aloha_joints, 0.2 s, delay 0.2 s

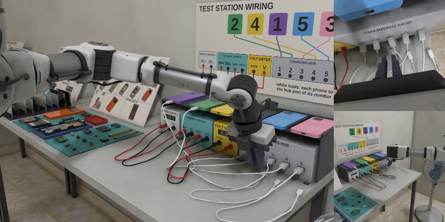R joints -16 89 100 96 -65 -70 -70, 783 -304 46, 40 -12 -91, -28 -96 0, 13. Torso joints 641. Camera -11 -479 407, 84 47 -27, 49 -87 -1
[-0.276, 1.562, 1.747, 1.669, -1.132, -1.222, -1.226, 0.12, 0.641]

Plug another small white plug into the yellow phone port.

[-0.336, 1.586, 1.735, 1.811, -1.148, -1.199, -1.141, 0.12, 0.637]
